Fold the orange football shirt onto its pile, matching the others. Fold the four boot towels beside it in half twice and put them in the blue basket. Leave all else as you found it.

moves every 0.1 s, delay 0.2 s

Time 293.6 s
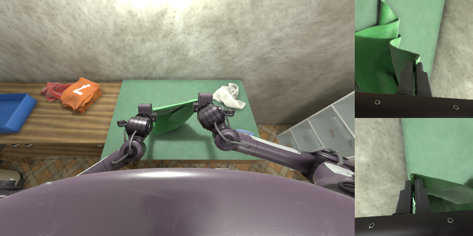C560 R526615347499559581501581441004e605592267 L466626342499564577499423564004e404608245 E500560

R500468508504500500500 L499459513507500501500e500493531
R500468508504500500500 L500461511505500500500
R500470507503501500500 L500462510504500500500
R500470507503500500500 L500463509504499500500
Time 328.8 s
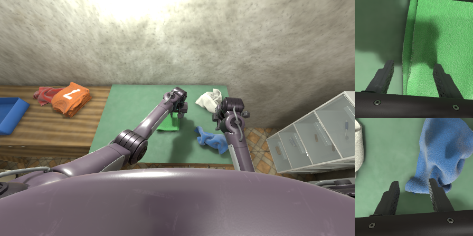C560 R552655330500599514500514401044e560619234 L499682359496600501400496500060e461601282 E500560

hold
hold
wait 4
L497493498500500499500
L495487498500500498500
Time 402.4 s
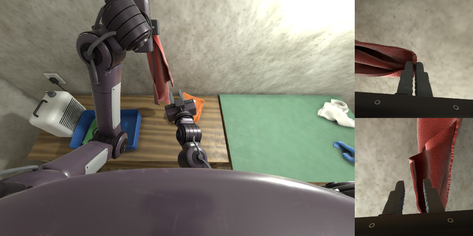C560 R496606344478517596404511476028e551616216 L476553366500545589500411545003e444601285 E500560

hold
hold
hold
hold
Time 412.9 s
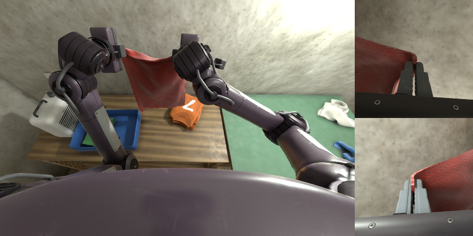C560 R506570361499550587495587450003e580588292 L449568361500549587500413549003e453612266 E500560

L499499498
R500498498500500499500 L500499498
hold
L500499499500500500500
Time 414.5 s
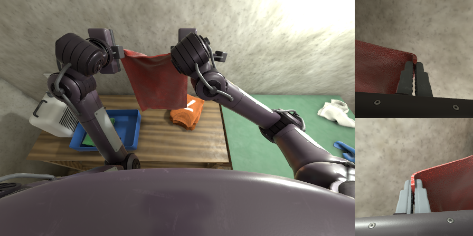C560 R506568361500550586500586450003e579588293 L448568361500550587500413550003e455612266 E500560

hold
hold
hold
hold
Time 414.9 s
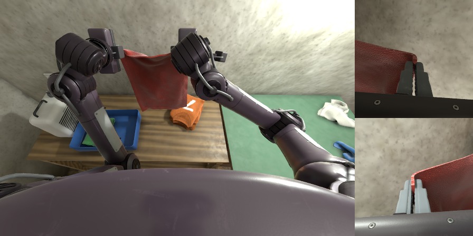C560 R506568361500550586500586450003e579588293 L448568361500550587500413550003e455612266 E500560

hold
hold
hold
Le491502499
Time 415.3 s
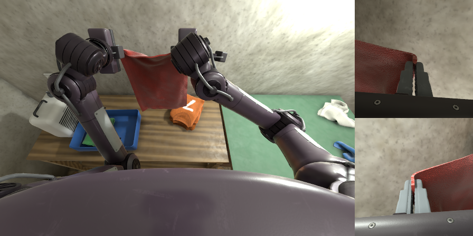C560 R506568361500550586500586450003e579588293 L448568361500550587500413550003e455612266 E500560

Le487503498
hold
hold
hold
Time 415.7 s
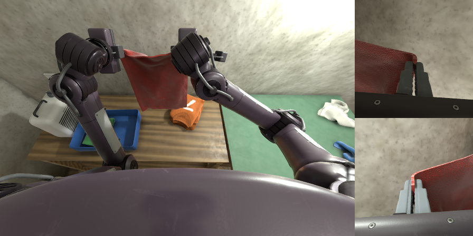C560 R506568361500550586500586450003e579588293 L448568361500550587500413550003e452613265 E500560

hold
B496494500
B490484500
B482472500
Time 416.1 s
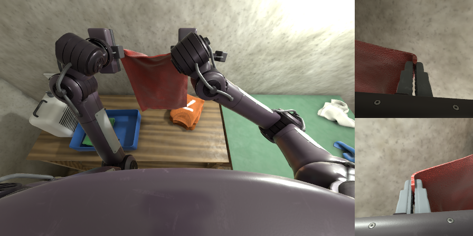C560 R506568361500551586500586449003e580588293 L448568361500550587500413550003e453613265 E500560

B476462500
B471455500
B468451500
B468450499
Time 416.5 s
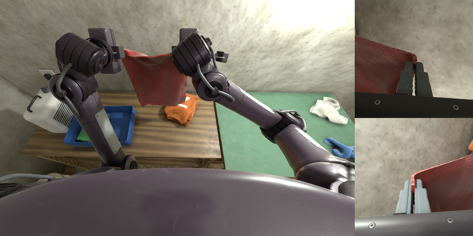C560 R506568360500550586500586450003e577588294 L449567360500550587500413550003e449613267 E500560

L497501501500500500500 B470453500
B474460500
B480469500
B486479500
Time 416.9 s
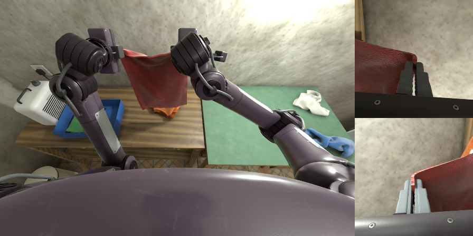C560 R505568361499550586500586450003e575588295 L448568361500550587500413550003e449613267 E500560

B494490500
B499495500
B501492500
B501483500
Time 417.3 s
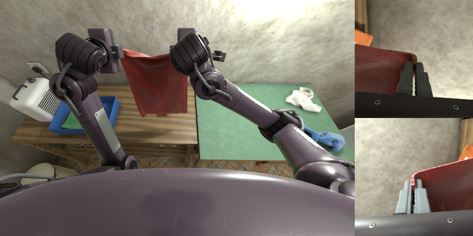C560 R505568362500550586500586450003e577588294 L447568361500550587500413550003e451613266 E500560

B500473500
B500465500
B500458499
R502499498500499500500 B500453499
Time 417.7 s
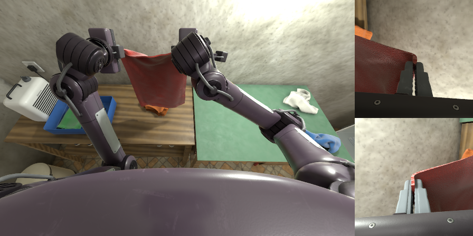C560 R507568361500550586500586450003e581588292 L449568360500550587500413550003e453613265 E500560

B501448500
B501444500
B501441500
B501439500
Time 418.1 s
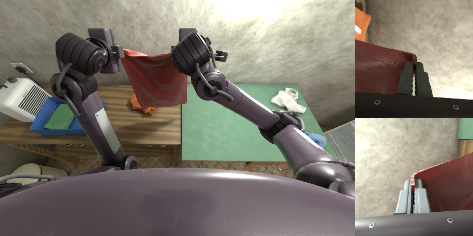C560 R506568361499550586500586450003e579588293 L448568361500550587500413550003e453613265 E500560

B501437500
B501436500
B501438500
B501440500
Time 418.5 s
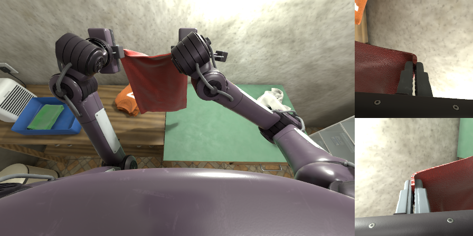C560 R506568361499550586500586450003e578588293 L448568361500550587500413550003e452613265 E500560

B500443500
B500446500
R498499498 B501451499
B501457499
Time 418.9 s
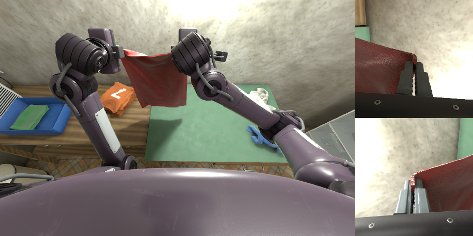C560 R506568361499550586500586450003e575588293 L448568361500550587500413550003e449613265 E500560

B500464500
B500471500
B501478500
B501486500
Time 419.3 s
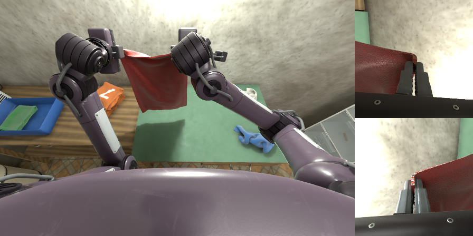C560 R505568361499550586500586450003e576588293 L448568361500550587500413550003e450613265 E500560

hold
hold
hold
hold
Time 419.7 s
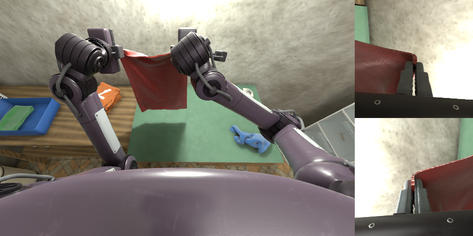C560 R505568361499550586500586450003e577588293 L448568361500550587500413550003e451613265 E500560

hold
hold
hold
hold
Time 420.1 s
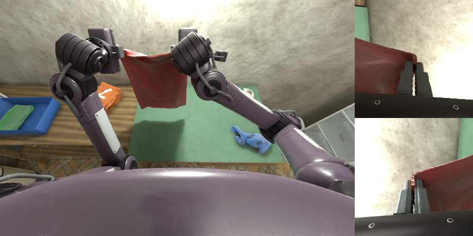C560 R506568361499550586500586450003e579588293 L448568361500550587500413550003e452613265 E500560

hold
hold
hold
hold
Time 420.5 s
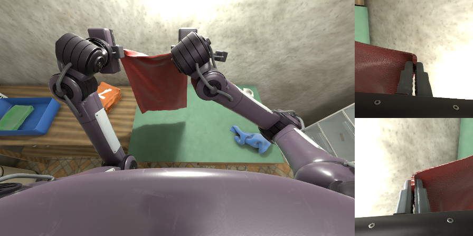C560 R506568361499550586500586450003e579588293 L448568361500550587500413550003e452613265 E500560

hold
hold
hold
hold
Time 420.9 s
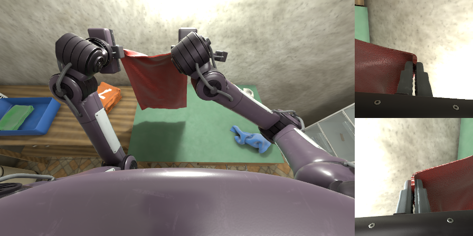C560 R506568361499550586500586450003e578588293 L448568361500550587500413550003e452613265 E500560

hold
hold
hold
hold
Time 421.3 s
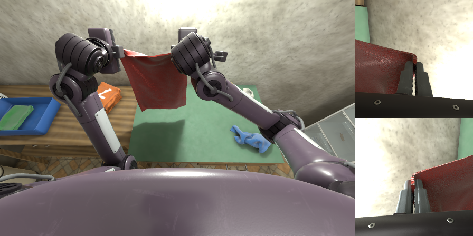C560 R506568361499550586500586450003e578588293 L448568361500550587500413550003e452613265 E500560

hold
hold
hold
hold
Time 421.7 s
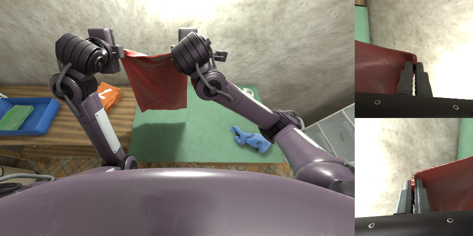C560 R506568361499550586500586450003e578588293 L448568361500550587500413550003e452613265 E500560

hold
hold
hold
hold
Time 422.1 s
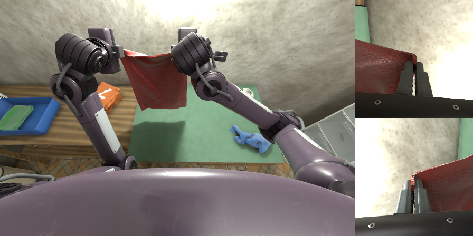C560 R506568361499550586500586450003e578588293 L448568361500550587500413550003e452613265 E500560

hold
hold
hold
hold
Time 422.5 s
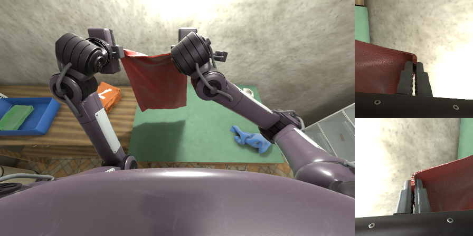C560 R506568361499550586500586450003e578588293 L448568361500550587500413550003e452613265 E500560

hold
hold
hold
hold
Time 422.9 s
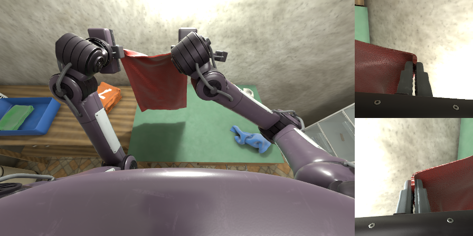C560 R506568361499550586500586450003e578588293 L448568361500550587500413550003e452613265 E500560

hold
hold
hold
hold
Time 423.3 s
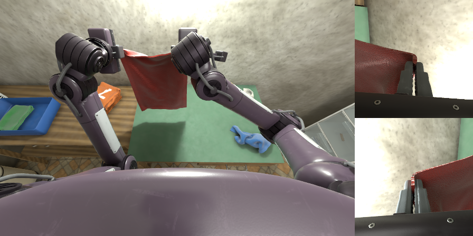C560 R506568361499550586500586450003e578588293 L448568361500550587500413550003e452613265 E500560

hold
hold
hold
hold
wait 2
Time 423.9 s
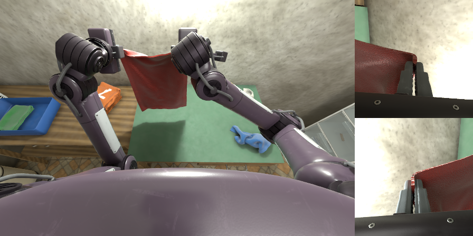C560 R506568361499550586500586450003e578588293 L448568361500550587500413550003e452613265 E500560

hold
hold
hold
hold
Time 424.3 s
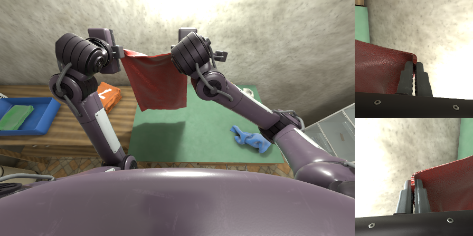C560 R506568361499550586500586450003e578588293 L448568361500550587500413550003e452613265 E500560

R501503495 L500502495500500500500
R501506492499500500500 L499506492499500500500
R501508490 L499508490
R501509490498500499500 L499509490499500500500
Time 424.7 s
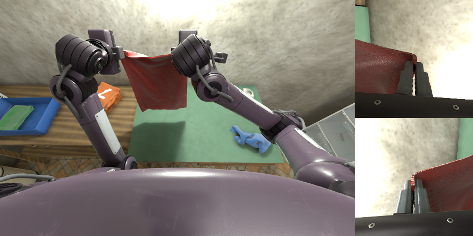C560 R506570359499551586500586449003e580588292 L448570359500551586500414551003e453613263 E500560

R501510490498500499500 L499509489498500500500
R500510489498500500500 L499510489498500500500
R501511488498500500500 L500511489498500500500
R501512488498500500500 L499511488498500500500
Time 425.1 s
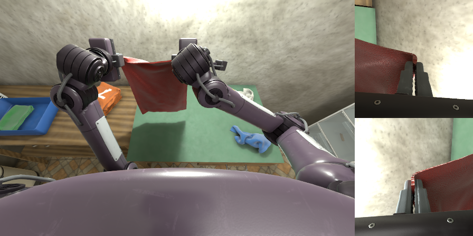C560 R506575355499553584500584447003e582589291 L447575355500553585500415553003e454615258 E500560

R501512488498500499500 L499512487498500500500
R500513487498500499500 L500513487498500500500
R500514485497500500500 L500514486497500500500e493505482
R500514484497500500500 L499515485497500500500
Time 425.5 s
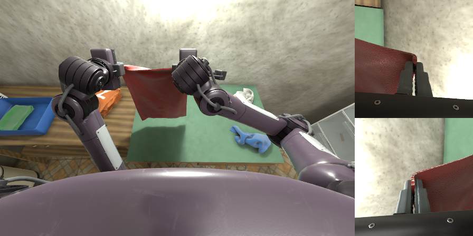C560 R506580351500556583501583444003e585589289 L447580350500555583500417555003e455617251 E500560

R500515483497500500500 L499515483497500501500
R500515483497500500500 L500515482497500500500
R500516484496500500500 L501516484496500500500
R500517486496500500500 L500517487496500500500
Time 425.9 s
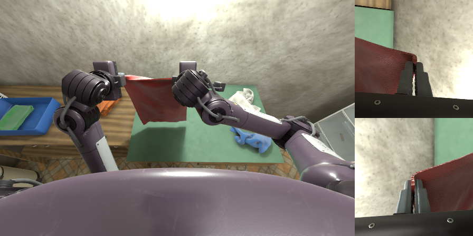C560 R507586344500559581500581441003e588589288 L447586344500559581500419559003e454618241 E500560

R500518491497500500500 L500518491497500500500
R500518496498499500500 L500519496497500500500
R499518503498500500500 L499519503
R499519508 L500518508
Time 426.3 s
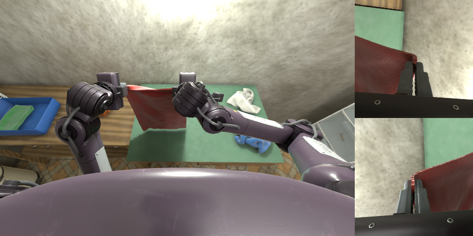C560 R507595341499563578500578437003e590590285 L447595340500563577500423563003e450619234 E500560

R499519512499500500500 L500519512499500500500
R500519514 L500520514
R500518514499499500500 L500519515
R500518514 L500517514
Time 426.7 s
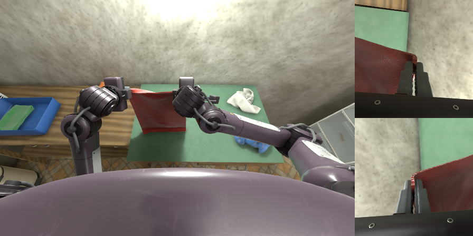C560 R507603346500564577500577436003e590593282 L447603345500564577500423564003e433618233 E500560

R500517514500500500500 L501516514
R501516514 L501516514499500500500
R501516514 L500517515
R501516515 L501516515
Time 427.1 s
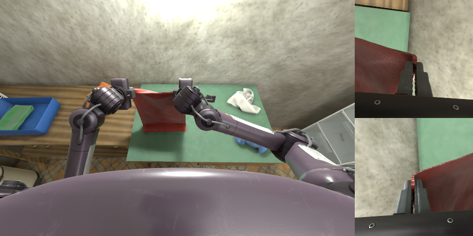C560 R507612354500564576500576436003e588597280 L447612353500565576499424565003e417615237 E500560

R500516515 L501515515
R500515515 L500515515
R500514516 L500515516
R500515516 L500514516
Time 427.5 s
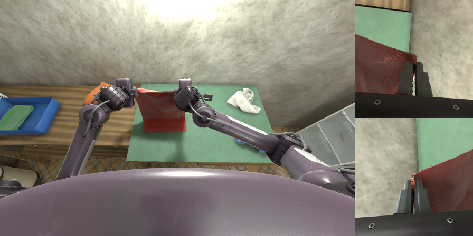C560 R507619361500564576500576436003e585600277 L447619361500565576500424565003e410611241 E500560

R501515515 L501514516
R501514515 L501515515
R501514515e487507497 L501514515
R500514515e486507498 L501513515
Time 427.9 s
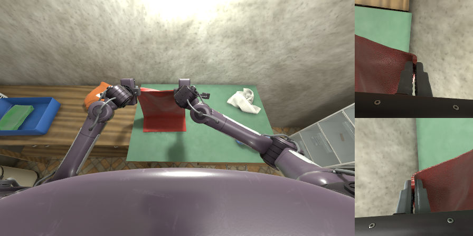C560 R507626369500564576500576436003e581602276 L447626368500565576500424565003e408609247 E500560

R500514514 L500514514
R500513514499500500500 L501514514
R501513513 L501513513499500500500
R501513513 L501512513
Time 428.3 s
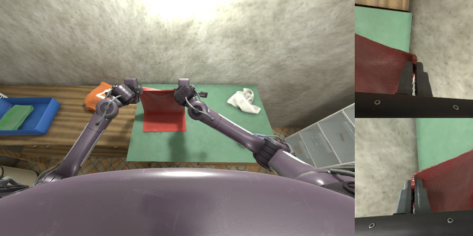C560 R506633376500565576500576435003e576605276 L447633375500565576500424565003e408609252 E500560

R501512513 L501512513
R500511512499500500500 L501512512
R501511512 L500511512499500500500
R500510512 L501511511
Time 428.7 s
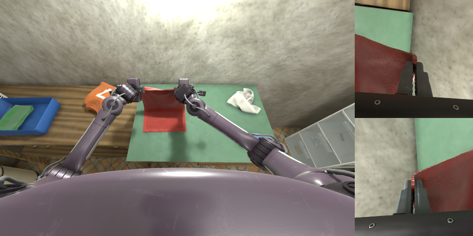C560 R506639382500566575500575434003e572605277 L447639381500565576499424565003e410608256 E500560

R501510511 L501510511
R501510510499500500500 L500509511
R501509510 L501509510499501500500
R500509509 L501509509
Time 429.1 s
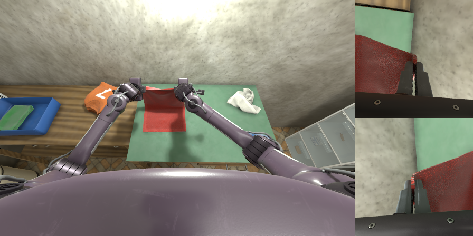C560 R507643386500566575500575434003e568605279 L447643386500566575499425566003e413608261 E500560

R501508508 L501508508499500500500
R501507508 L500507508
R500506508499499500500 L500506507
R501506506 L501506506
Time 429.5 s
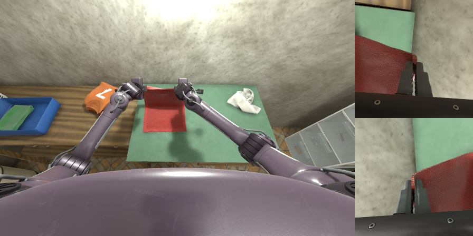C560 R506647391500566575500575434003e565604281 L447647391500567574500426567003e415607265 E500560

R501503503
hold
hold
hold
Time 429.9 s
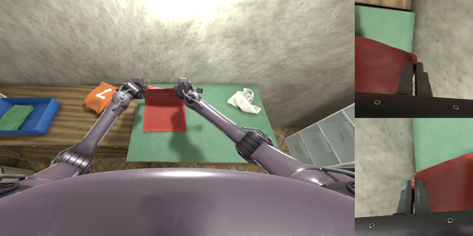C560 R506649393500567574501574433003e563603281 L447649393500567574500426567003e416607266 E500560

hold
hold
hold
hold
R501499494499500500500 L501499495498500500500
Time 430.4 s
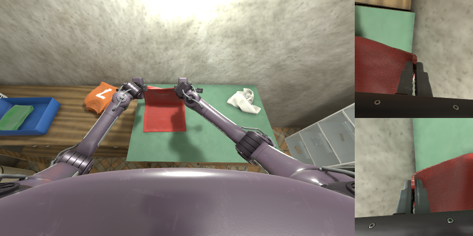C560 R506649393500567574501574433003e563603281 L447649393500567574500426567003e416607266 E500560

R501499489498500500500 L501500490
R502500487497500500500 L501500487497500501500
R502500486497500500500 L501500486497499501500
R502501486497500500500 L501500485496499500500
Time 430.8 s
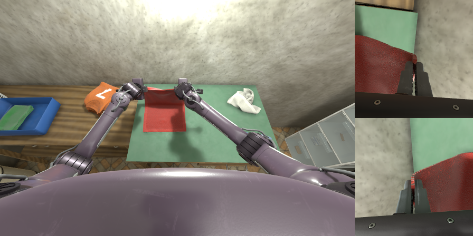C560 R507649389500569572501572431003e565605280 L447649389499569572500428569003e415608264 E500560

R502502485496500500500 L501501485496500500500
R502501484496500500500 L501501484496500500500e504504493
R501501483496500500500 L501502483495500500500
R501503482495500500500 L502502482495500500500
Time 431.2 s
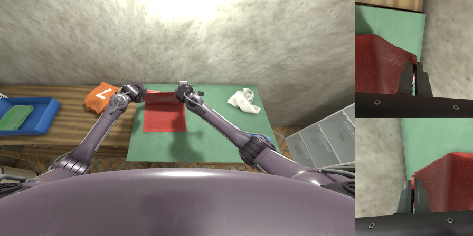C560 R507650382500573568501568427003e567606277 L447650382499573568499432573003e415609261 E500560

R502503482495500500500 L502503482495499500500
R502503482495500500500 L501503482495499500500
R502503482495500500500 L501503482495500500500
R502505481494500500500 L501504481494500500500
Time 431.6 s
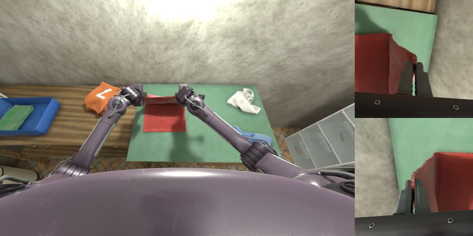C560 R507651376499577564501564423003e568609273 L448651376499577563499437577003e416611257 E500560

R501506481494500500500 L502506480494500500500
R501507481494500500500 L501508481494500500500
R501509481493500500500 L502510481493500500500
R501512481493500500500 L501511481493500500500
